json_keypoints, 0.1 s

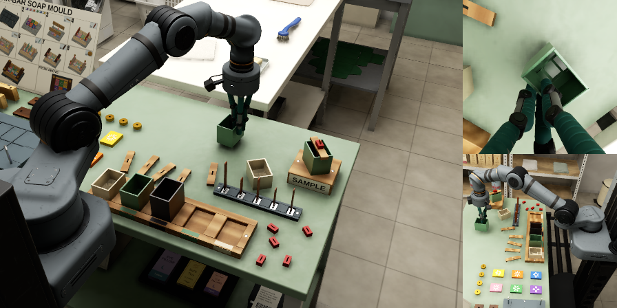R 674 -117 62, 1 0 -100, 8 100 0, 8. Base. Camera -326 -527 847, 71 31 -63, 42 -91 3
{"arm": {"points": [673.4, -117.2, 182.2, 673.1, -131.6, 62.2, 675.4, -103.2, 62.2]}, "base": [0.0, 0.0, 0.000]}

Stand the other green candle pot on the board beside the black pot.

{"arm": {"points": [659.0, -120.3, 222.2, 658.9, -130.3, 102.2, 660.6, -110.3, 102.2]}}
